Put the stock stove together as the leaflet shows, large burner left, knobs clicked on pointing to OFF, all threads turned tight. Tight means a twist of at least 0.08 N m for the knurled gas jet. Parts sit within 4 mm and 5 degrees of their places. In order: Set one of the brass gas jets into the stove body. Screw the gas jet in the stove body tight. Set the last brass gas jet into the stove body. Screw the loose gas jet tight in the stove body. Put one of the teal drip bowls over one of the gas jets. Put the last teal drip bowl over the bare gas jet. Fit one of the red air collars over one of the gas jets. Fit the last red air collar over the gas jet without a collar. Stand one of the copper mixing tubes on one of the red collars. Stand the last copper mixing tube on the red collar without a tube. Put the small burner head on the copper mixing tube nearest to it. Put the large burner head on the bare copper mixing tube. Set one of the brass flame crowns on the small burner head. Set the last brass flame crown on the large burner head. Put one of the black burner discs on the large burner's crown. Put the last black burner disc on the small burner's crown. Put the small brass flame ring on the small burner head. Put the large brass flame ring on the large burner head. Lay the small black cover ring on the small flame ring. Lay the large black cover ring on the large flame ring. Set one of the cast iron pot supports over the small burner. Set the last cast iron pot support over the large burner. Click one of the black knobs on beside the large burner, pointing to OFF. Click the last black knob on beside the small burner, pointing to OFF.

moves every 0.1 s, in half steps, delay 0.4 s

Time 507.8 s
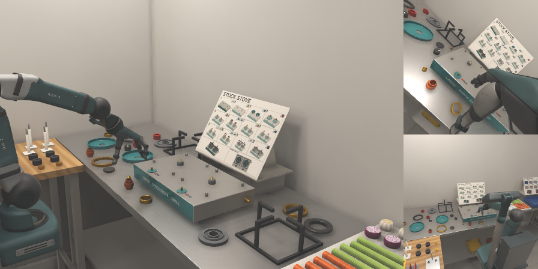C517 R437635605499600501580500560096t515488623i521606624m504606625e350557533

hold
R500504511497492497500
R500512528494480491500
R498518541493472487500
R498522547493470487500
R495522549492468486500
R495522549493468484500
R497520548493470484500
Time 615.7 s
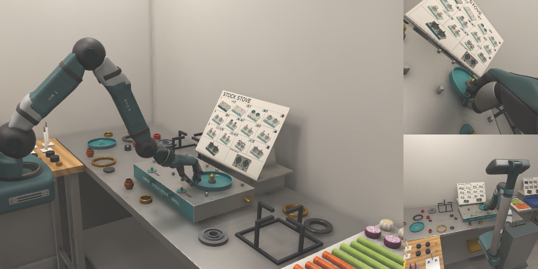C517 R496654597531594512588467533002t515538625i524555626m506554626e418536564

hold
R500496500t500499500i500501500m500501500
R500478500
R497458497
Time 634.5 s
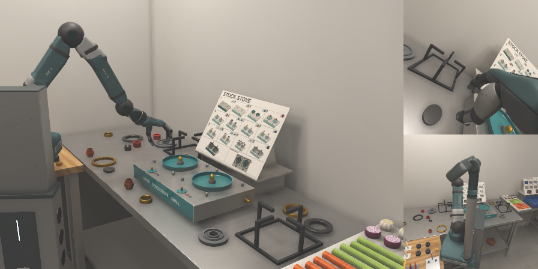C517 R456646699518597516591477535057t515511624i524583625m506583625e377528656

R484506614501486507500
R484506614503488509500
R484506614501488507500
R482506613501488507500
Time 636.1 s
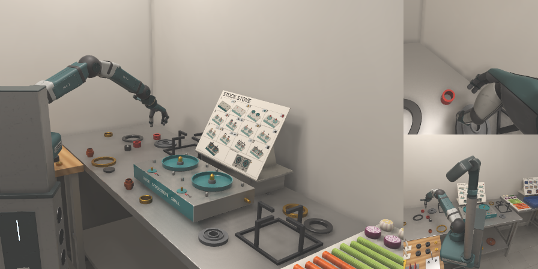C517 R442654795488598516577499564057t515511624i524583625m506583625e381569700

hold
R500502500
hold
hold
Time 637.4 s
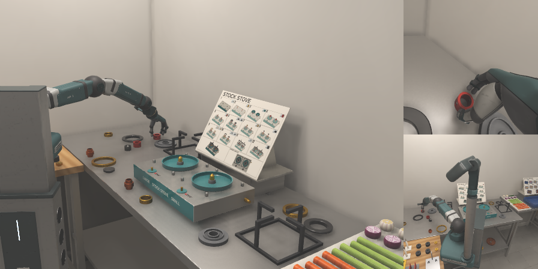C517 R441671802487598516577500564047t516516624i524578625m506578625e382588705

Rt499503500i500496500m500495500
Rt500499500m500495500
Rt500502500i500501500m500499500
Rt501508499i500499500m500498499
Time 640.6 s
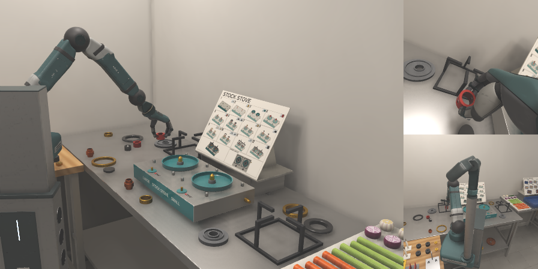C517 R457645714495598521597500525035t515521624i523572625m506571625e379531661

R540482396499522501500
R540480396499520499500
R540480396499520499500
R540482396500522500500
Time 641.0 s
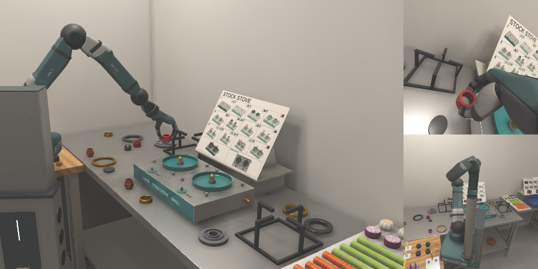C517 R465641692498598521600500509035t515521624i523572625m506571625e379529652

R540486398500522500500
R539496400500520500500
R535508407499516499500
R522524439499510499500
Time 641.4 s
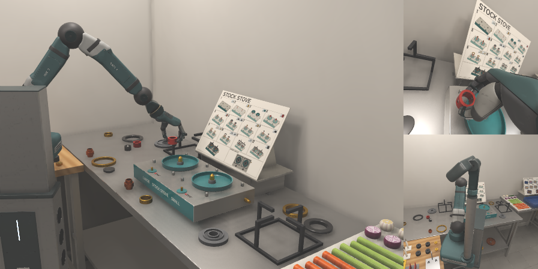C517 R474637670502598521600500493035t515521624i523572625m506571625e380528644

R509534472
R501526490500502500500
hold
hold
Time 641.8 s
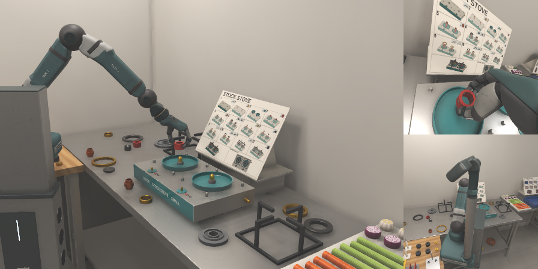C517 R481638653505598521598499481035t515521624i523572625m506571625e384530639

hold
R500508500500502500500
R500514500503504500500
R500520500
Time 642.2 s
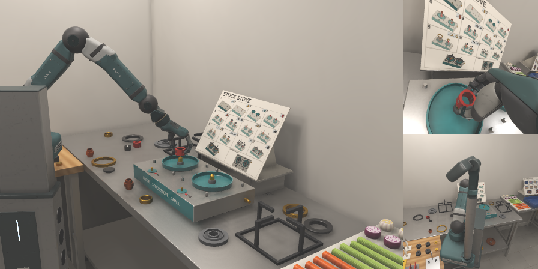C517 R481642652505598521598499480035t515521624i523572625m506571625e386531639

R500520500
R500520500
R500520500
R500518500
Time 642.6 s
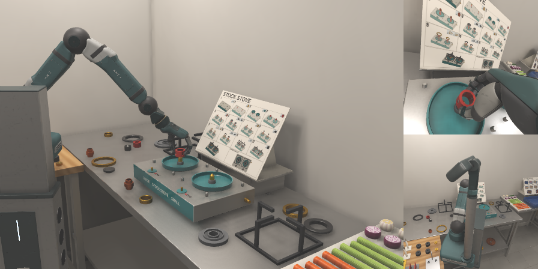C517 R482645652505597522598500479035t515521624i523572625m506571625e387532639

R500512500
R499510501
R499508501
R500504500
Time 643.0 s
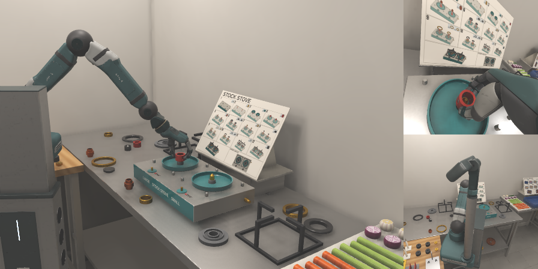C517 R482649652505597522598500479035t515521624i523572625m506571625e390534639

hold
R500500500
hold
hold
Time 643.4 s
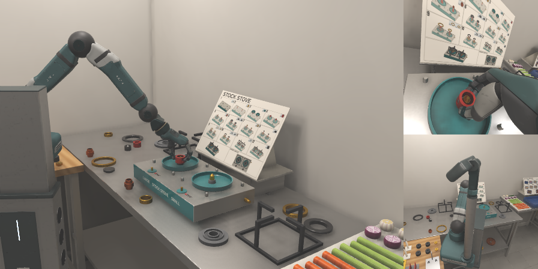C517 R482651652505597522598500479035t515521624i523572625m506571625e391535639

hold
R500504500
R500510500
R500508500
Rt501510498i500495499m500496499
Rt500503500i500498500m500499500
Rt500499500i500501500m500501500
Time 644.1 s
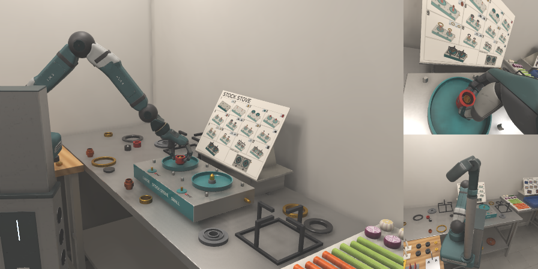C517 R482651652505597522598500479035t515521624i523572625m506571625e391536639

Rt500497500i500503500m500503500
Rt500495500i500505500m500505500
Rt500493500i500508500m500509500
Rt500495500i500506500m500507500
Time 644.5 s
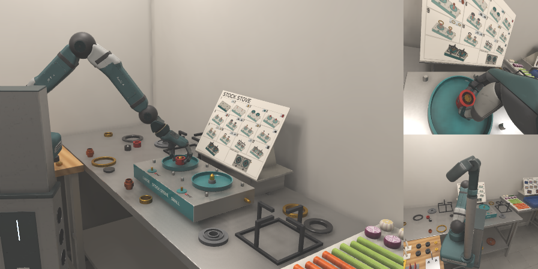C517 R482652652505597522598500479037t515520624i524572625m506571625e391536639

hold
hold
hold
hold
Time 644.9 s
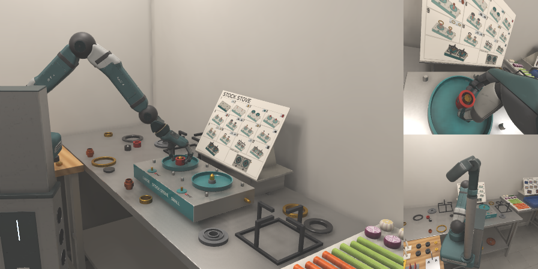C517 R482652652505597522598500479049t515514625i524578625m506578625e391536639

hold
R500478500t500498500i500502500m500502500
R499456504
R497448525497490500500i500502500
R494452548492480500500
R492464566489474500500
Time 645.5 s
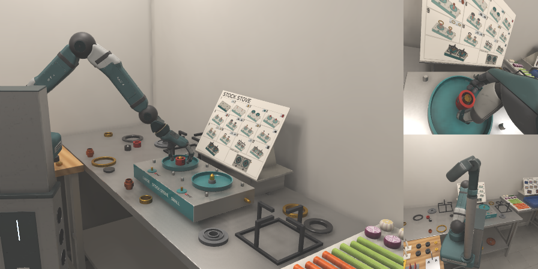C517 R482650652505597522598500479053t515513624i524581625m506581625e390535639

R494476576487470501500
R494486568490472501500
R494492554492480500500
R497496531497488500500
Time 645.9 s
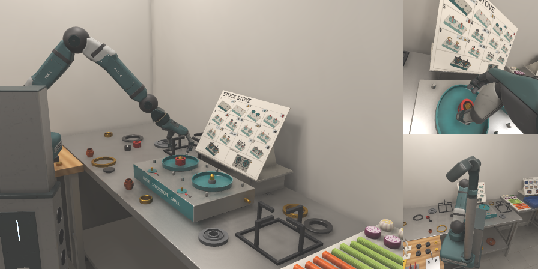C517 R480641661503598517600499491056t515511624i524582625m506582625e385531642

hold
R499500504500500500500
hold
hold
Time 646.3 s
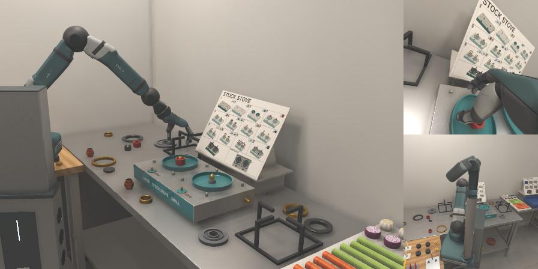C517 R479638671500599511600499507056t515511624i524582625m506582625e384531646

R500500500
B500500503
B500500513
B500500528
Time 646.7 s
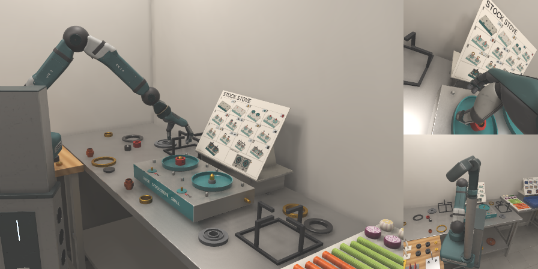C517 R479638672500599511600499507056t515511624i524582625m506582625e384531646

R499500501 B500500542
R499500501500500500500 B500500554
R499500501 B500500563
B500500569
B500500572
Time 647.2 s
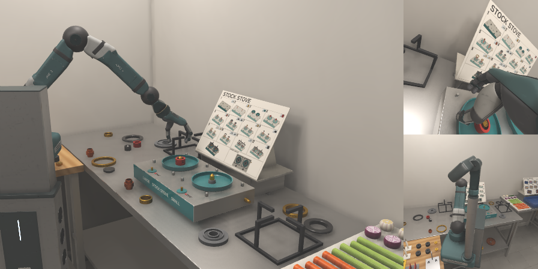C517 R476639680500599511599499513056t515511624i524582625m506582625e382531650

B500500572
B500500569
B500500563
B500500553
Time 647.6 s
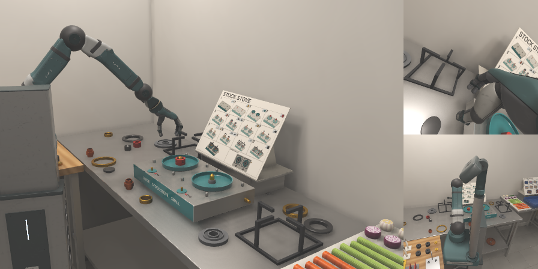C517 R461639707497599511595499532056t515511624i524582625m506582625e375531659

B500500541
B500500528
R501500501 B500500514
R503500500
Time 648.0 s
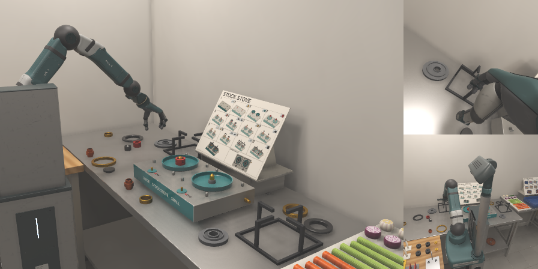C517 R441639730495599510586499550056t515511624i524582625m506582625e367531665

R501500499
hold
hold
R491514517499494499500
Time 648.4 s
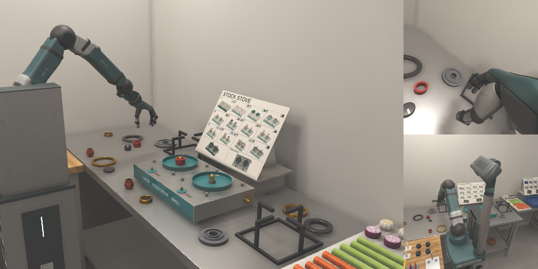C517 R433639738495599510583499556056t515511624i524582625m506582625e364531667

R483528534497488497500
R473544552494482497500
R467552563494478497500
R463558570496476496500
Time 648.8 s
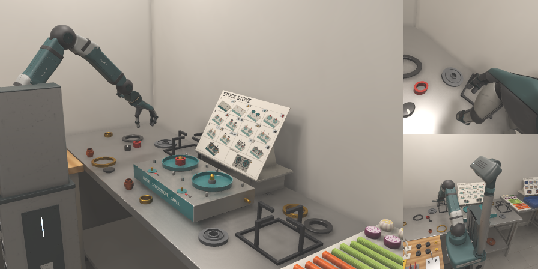C517 R433639738495599510582499557056t515511624i524582625m506582625e365532668

R463560573494476494500
R463558570496476496500
R463552568496478496500
R468542554499484496500
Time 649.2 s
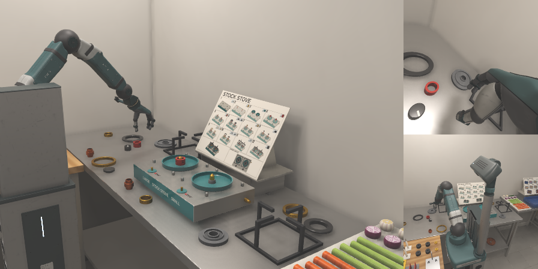C517 R428649749496600505573500568056t515511624i524582625m506582625e367539678

R477530537500488497500
R489514520
R496502507500498500500
hold
